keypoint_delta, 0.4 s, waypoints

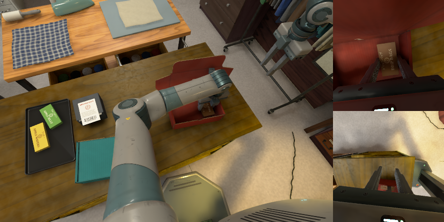R 451 540 461, 0 100 0, 22 0 -98, 44. L 242 758 384, 8 99 10, 97 -11 22, 57. Base. Camera 781, 5 91 42, 100 -5 0

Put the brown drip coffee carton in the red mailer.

R500500500 L503502501507500501495501498 B500500500
